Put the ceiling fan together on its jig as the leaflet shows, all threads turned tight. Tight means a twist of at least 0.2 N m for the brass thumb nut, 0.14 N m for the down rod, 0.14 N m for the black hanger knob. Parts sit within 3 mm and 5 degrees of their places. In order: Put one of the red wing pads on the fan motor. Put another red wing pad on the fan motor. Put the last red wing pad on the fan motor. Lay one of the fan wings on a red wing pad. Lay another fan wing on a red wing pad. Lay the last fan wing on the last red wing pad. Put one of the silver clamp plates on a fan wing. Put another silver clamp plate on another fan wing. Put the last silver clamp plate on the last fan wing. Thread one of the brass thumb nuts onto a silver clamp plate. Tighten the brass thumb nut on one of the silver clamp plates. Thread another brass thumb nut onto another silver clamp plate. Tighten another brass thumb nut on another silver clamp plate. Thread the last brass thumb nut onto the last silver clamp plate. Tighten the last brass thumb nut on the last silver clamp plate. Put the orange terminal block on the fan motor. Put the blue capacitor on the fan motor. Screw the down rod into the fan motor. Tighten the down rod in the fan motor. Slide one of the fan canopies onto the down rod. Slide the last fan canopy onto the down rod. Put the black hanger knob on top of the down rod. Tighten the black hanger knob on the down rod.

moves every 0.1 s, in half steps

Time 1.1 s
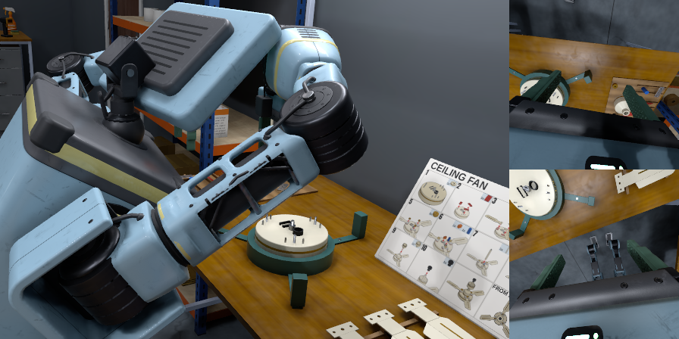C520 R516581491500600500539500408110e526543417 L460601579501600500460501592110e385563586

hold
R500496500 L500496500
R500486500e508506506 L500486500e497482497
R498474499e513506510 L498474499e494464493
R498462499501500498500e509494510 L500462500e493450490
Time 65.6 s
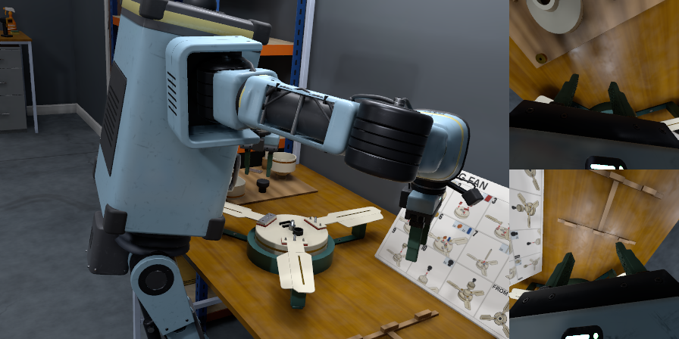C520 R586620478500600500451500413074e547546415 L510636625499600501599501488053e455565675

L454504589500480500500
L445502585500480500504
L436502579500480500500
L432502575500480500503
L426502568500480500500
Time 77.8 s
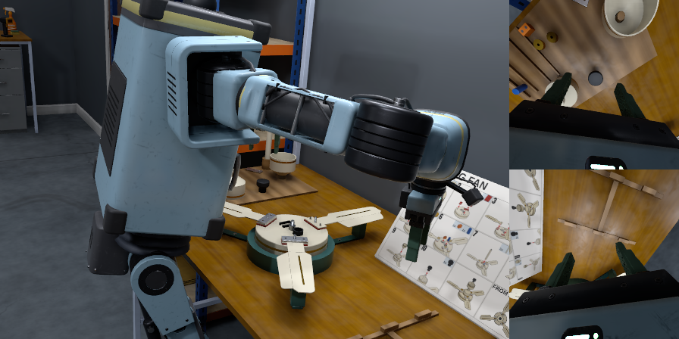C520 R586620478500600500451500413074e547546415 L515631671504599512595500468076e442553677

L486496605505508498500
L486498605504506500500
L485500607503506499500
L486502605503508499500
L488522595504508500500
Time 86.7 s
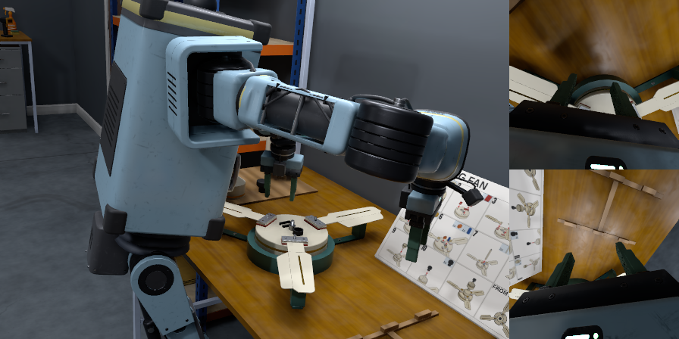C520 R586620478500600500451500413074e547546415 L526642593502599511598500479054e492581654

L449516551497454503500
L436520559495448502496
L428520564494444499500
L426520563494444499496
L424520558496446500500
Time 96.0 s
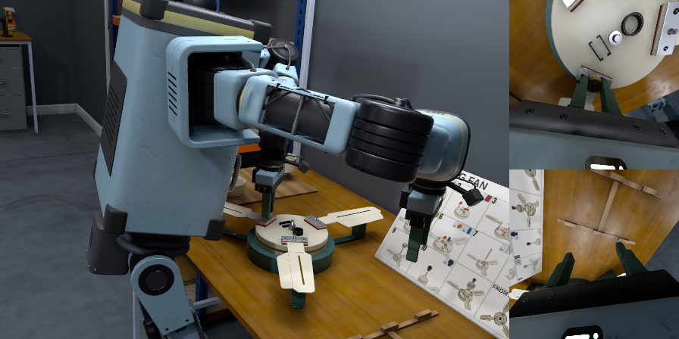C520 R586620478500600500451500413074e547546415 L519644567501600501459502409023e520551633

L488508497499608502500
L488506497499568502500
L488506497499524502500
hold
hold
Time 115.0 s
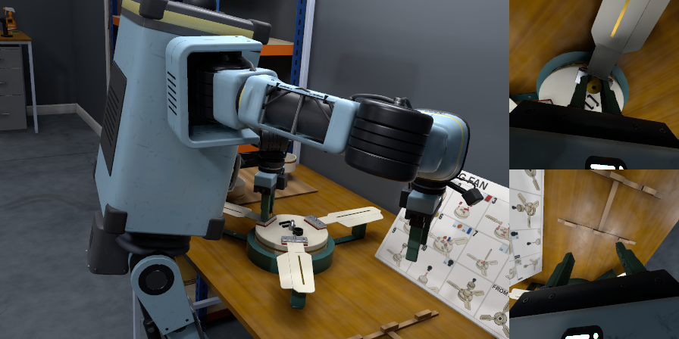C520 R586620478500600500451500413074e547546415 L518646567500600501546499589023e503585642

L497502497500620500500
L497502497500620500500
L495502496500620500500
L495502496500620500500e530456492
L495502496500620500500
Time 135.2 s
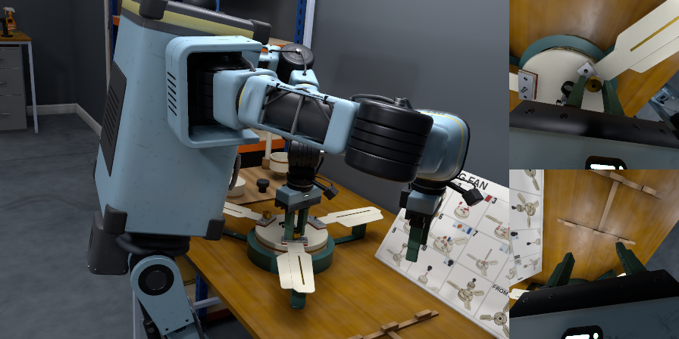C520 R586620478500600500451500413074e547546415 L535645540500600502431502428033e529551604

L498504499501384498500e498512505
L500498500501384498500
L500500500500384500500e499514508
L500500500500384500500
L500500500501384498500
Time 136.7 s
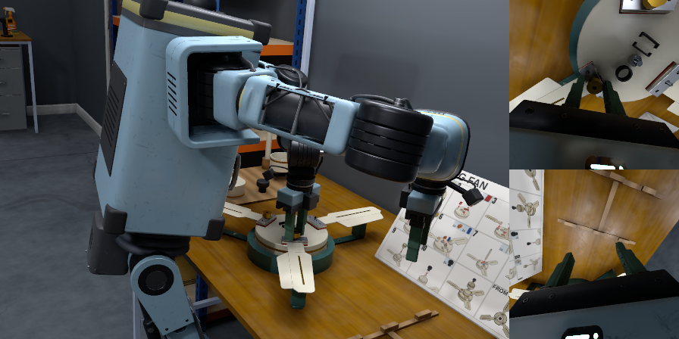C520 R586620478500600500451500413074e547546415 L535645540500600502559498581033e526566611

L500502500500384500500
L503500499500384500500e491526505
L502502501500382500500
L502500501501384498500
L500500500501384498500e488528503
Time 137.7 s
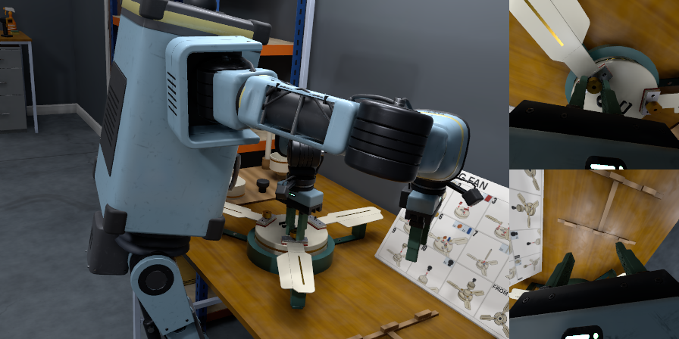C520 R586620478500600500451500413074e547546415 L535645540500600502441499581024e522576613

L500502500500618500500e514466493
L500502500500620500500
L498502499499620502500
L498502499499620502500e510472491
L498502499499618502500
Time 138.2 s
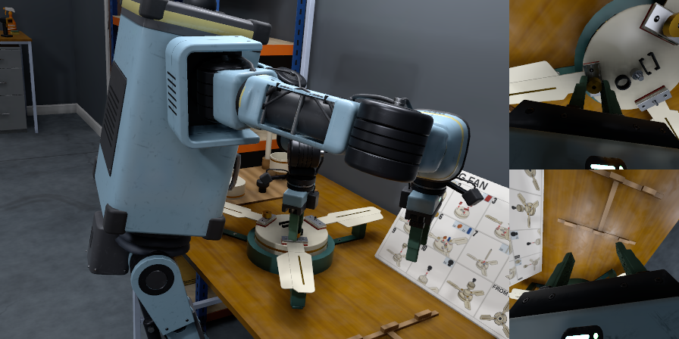C520 R586620478500600500451500413074e547546415 L535645540500600502548498588024e525568611

L498502499499620502500
L498502499499620502500e509474491
L497502501499618502500
L496502500499618502500
L496502500498620504500
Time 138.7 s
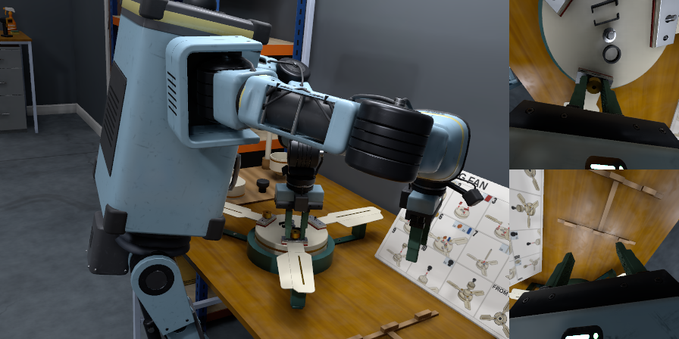C520 R586620477500600500451500413074e547546415 L536645540501600502600499495024e527561609

L496504500500620504500e506478487
L496504500501618503500
L496504500499618502500
L496504500500620504500
L496504500500620504500e506482487
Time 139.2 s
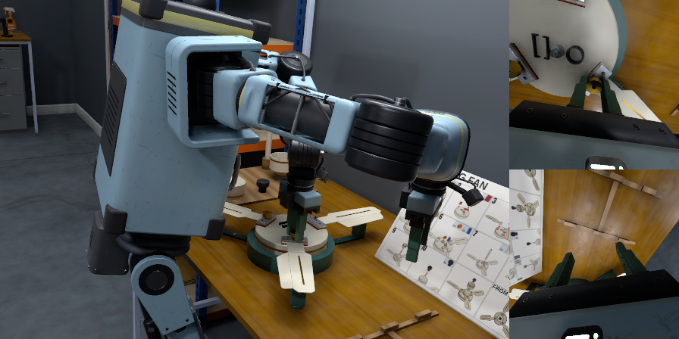C520 R586620478500600500451500413074e547546415 L536645540501600502540501408024e528556607

L496504500499620502500
L496504500499620502500
L495504502501620503500
L493504501499620502500e502486490
L493504501498618504500
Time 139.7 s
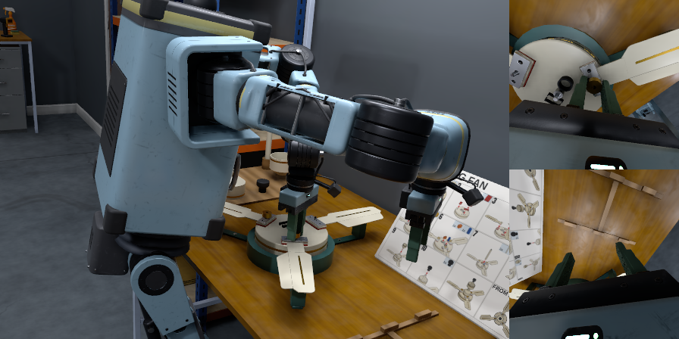C520 R586620477500600500451500413074e547546415 L536645539501600502435502424024e529551604

L493504501500610504500
L495504502501570503500
L495504502499526502500
hold
hold
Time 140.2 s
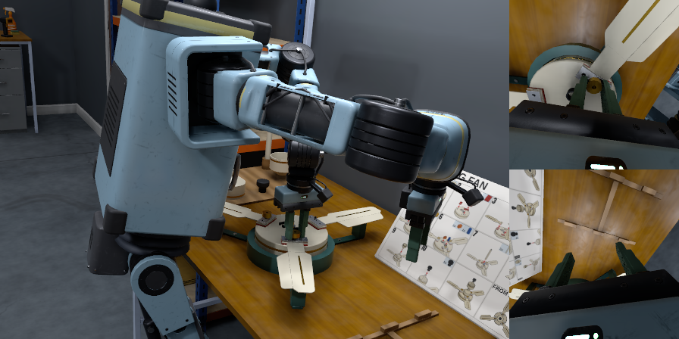C520 R586620477500600500451500413074e547546415 L536645539501600502409502459024e530550603

L496504500501450503510e495532515
L496504500502400501508
L497502501500380500500
L502498501501380498500
L500500500501380498500
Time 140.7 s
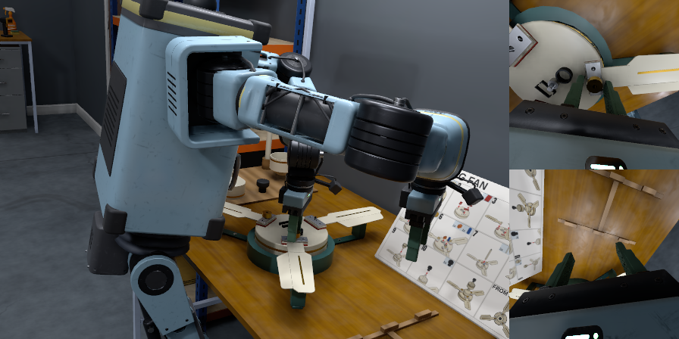C520 R586619478500600500451500413074e547546415 L535646540500600502478502402034e528557607

L501500498501382498500e495518506
L500500500500380500500
L500498500500380500500
L500500500503382499500e496520505
L501500498503382499500
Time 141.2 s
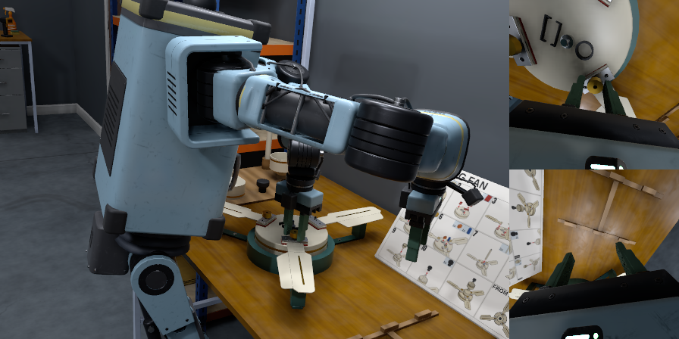C520 R586620478500600500451500413074e547546415 L535645540500600502578501438032e527562609

L501500498501380498500
L502500501501380498500e491524509
L499500502500382500500
L500500500500382500500
L500500500500382500500e491526505
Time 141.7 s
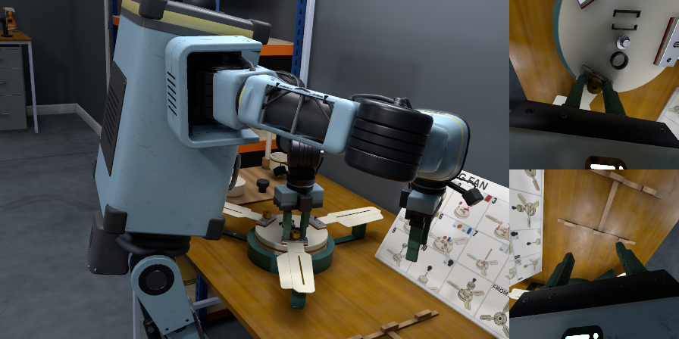C520 R586620478500600500451500413074e547546415 L535645540500600502590500544032e524570612

L502500501501382498500
L501500498501382498500
L500500500502382501500e488532503
L500500500500380500500
L502500501501380498500
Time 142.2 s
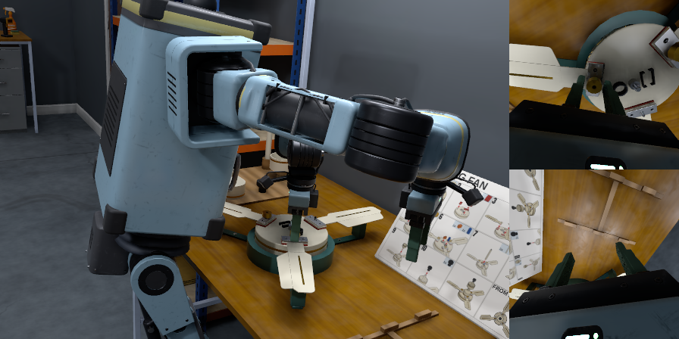C520 R586620478500600500451500413074e547546415 L535645540500600502500498600032e521578613

L502500501501380498500e484532502
L500500500501382498500
L500500500500382500500
L501500498500398500479e481532498
L500500500500480500500
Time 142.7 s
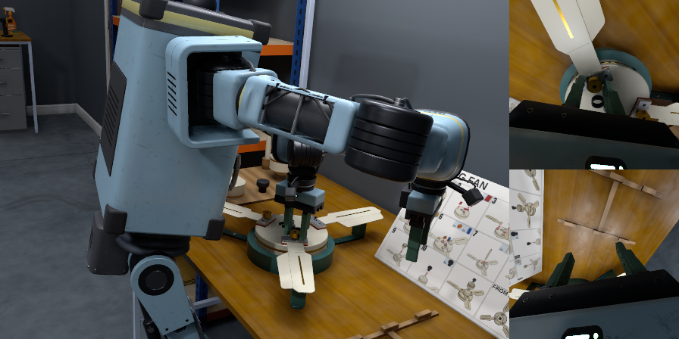C520 R586619478500600500451500413074e547546415 L535645540499600502417498556026e516588613

L500500500500570500500
L500500500500610500500e522462501
L500500500500618500500
L500500500500620500500
L498500499499620502500e519462497
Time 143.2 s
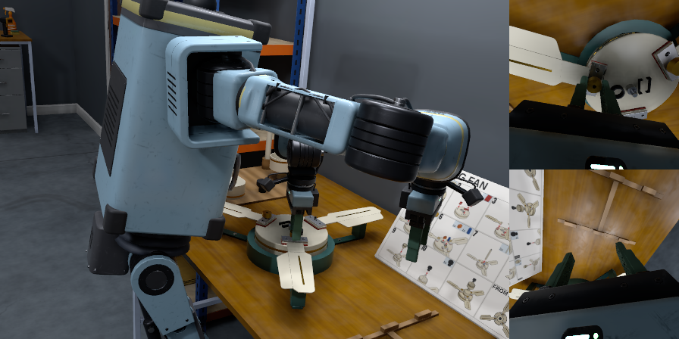C520 R586620478500600500451500413074e547546415 L535645540500600502505498600023e520580613

L498502499499620502500
L498502499499620502500
L497502501499620502500
L497502501499620502500e514466493
L497502501501618503500
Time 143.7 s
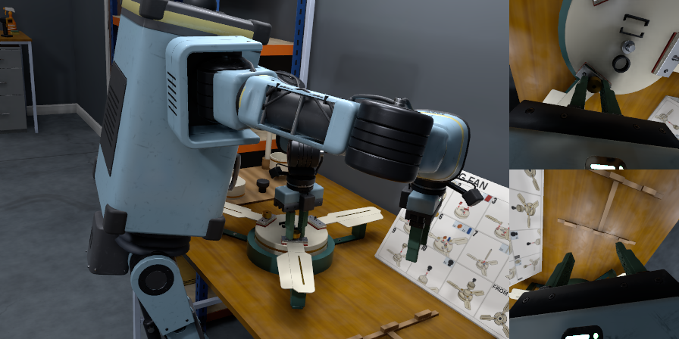C520 R586620477500600500451500413074e547546415 L535645539501600502592499539023e524570612

L497502501501620503500
L497502501501618503500
L497502501501620503500
L497502501500620504500e509472491
L497504501500620504500
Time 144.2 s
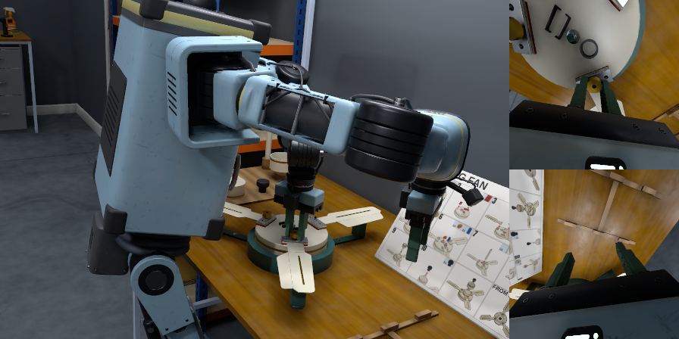C520 R586620478500600500451500413074e547546415 L536645539500600502575501434023e527563610

L497504501501618503500
L497504501499618502500
L497504501501620503500e505478489
L497504501501620503500
L496504500501620503500
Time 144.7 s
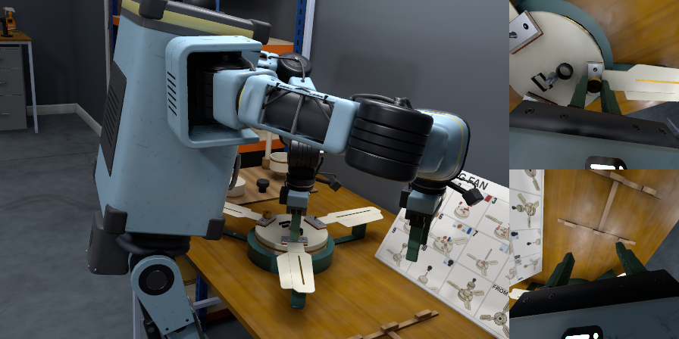C520 R586620478500600500451500413074e547546415 L536645540501600502473502404023e528557607

L496504500501620503500
L496504500500620504500e505482489
L496504500500612504500
L496504500499568502500
L496504500499526502500
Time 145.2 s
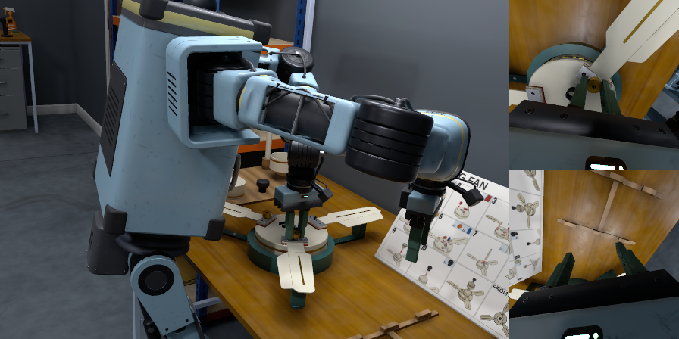C520 R586620477500600500451500413074e547546415 L536645540501600502409502458023e529553605

hold
hold
L496504500499448502510
L496504500500398500500e497516507
L498502499500380500500
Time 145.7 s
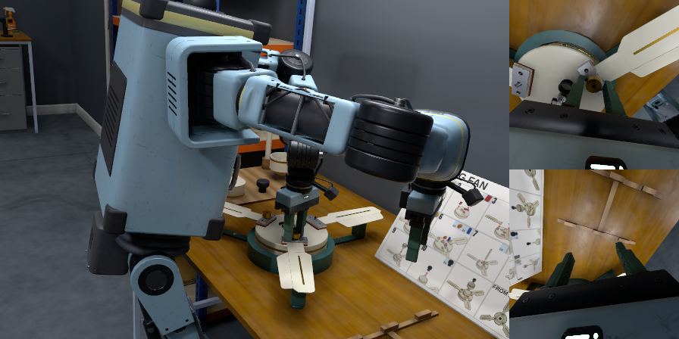C520 R586620478500600500451500413074e547546415 L535646540500600502438502422033e529555606

L501498498501380498500
L501500498503382499500e497516507
L503500499501382498500
L502500501501380498500
L500500500500380500500e494518508
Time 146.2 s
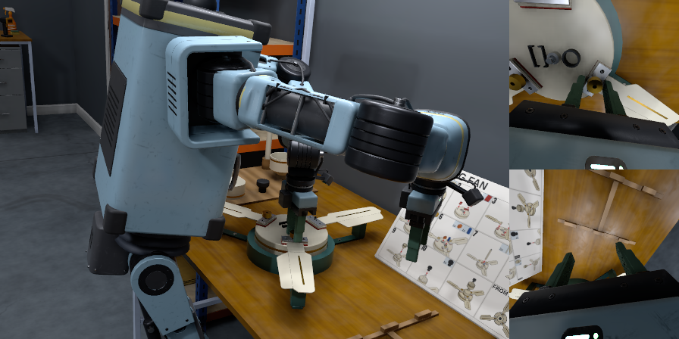C520 R586620478500600500451500413074e547546415 L535646540500600502544502410033e528560608

L500500500500380500500
L501500498501382498500
L500500500503380499500
L502500501503380499500e495522506
L500500500500382500500
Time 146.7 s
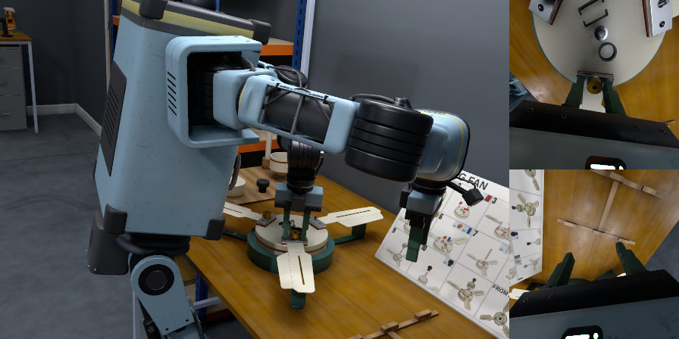C520 R586620478500600500451500413074e547546415 L535646540500600502600500500033e526566610

L501500498501382498500
L500500500501380498500e490526507
L500500500501380498500
L500500500500382500500
L502500501500380500500e487532505
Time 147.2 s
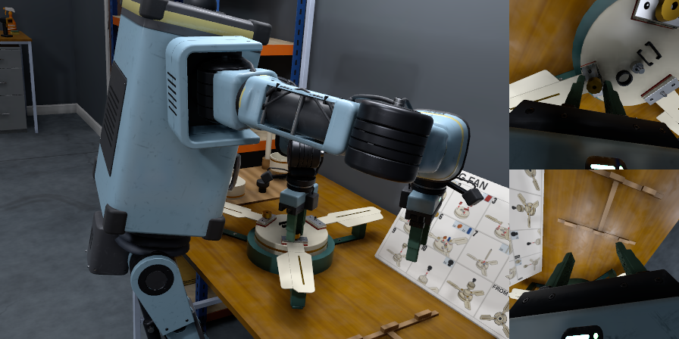C520 R586620478500600500451500413074e547546415 L535646540500600502544498590033e523574612

L502500501501380498500
L500500500501380498500
L500500500500382500500e482534501
L502500501500382500500
L503500499501382498500
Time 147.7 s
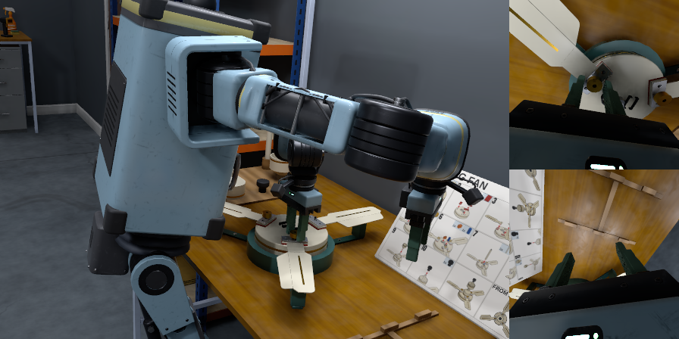C520 R586619478500600500451500413074e547546415 L535646540499600502438498578033e518583613

L500502500501396498478e484532497
L500500500500478500500
L498500499500570500500
L499500497500612500500
L499500497499620502500e522458501
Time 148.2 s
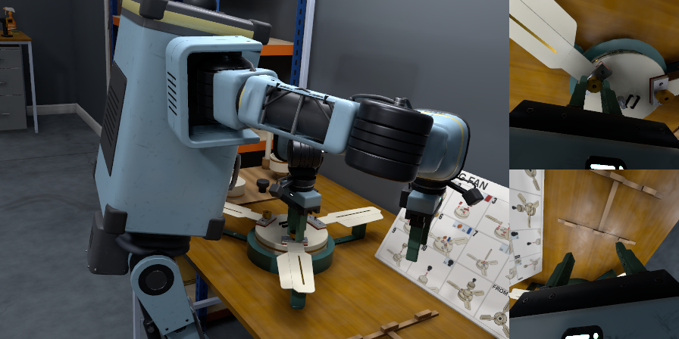C520 R586620478500600500451500413074e547546415 L535646540500600502461498592024e518584613

L498500499499620502500
L498500499499620502500
L496500500499620502500e517464497
L496502500499620502500
L496502500499618502500
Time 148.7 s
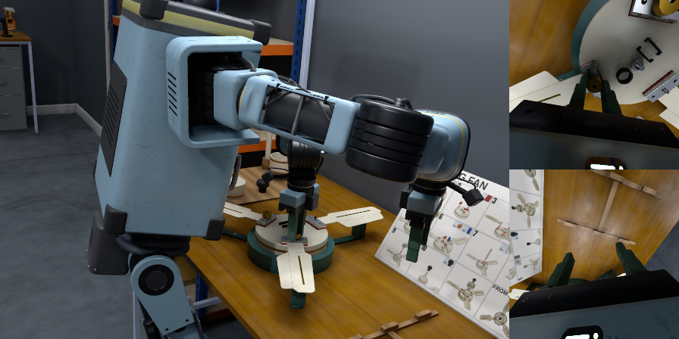C520 R586620477500600500451500413074e547546415 L536646539501600502566498575024e523573612

L497502501499620502500
L497502503499620502500e512468492
L497502503501620503500
L497502503501620503500
L497502503501620503500
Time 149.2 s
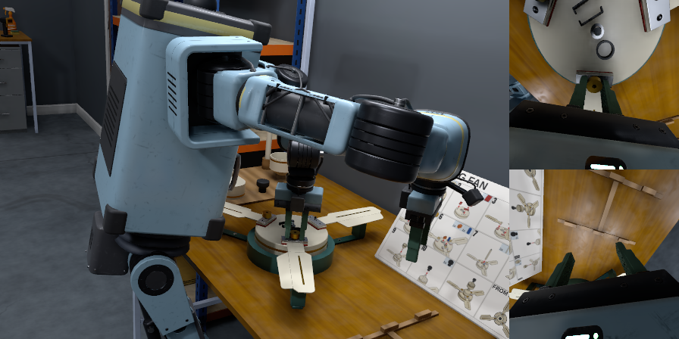C520 R586620477500600500451500413074e547546415 L535646539501600502596500472024e526565610

L497502503501618503500
L497502503501618503500e507474490
L497502503501620503500
L497504501501618503500
L497504501501618503500
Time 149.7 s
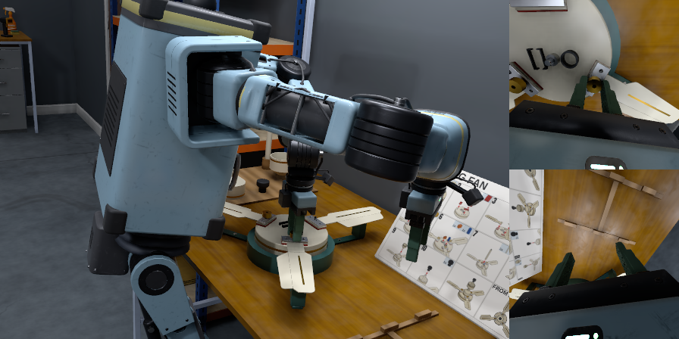C520 R586620478500600500451500413074e547546415 L535646539501600502518502402024e528559608

L497504501501620503500e506478487
L497504501501620503500
L497504501499620502500
L498504499499620502500
L498504499499612502500
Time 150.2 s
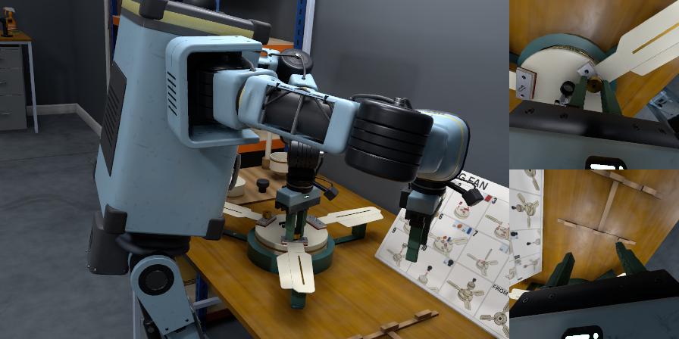C520 R586620478500600500451500413074e547546415 L536645540501600502419502441024e529554606

L496504498499570502500e501490492
hold
hold
hold
L496504498499450502510
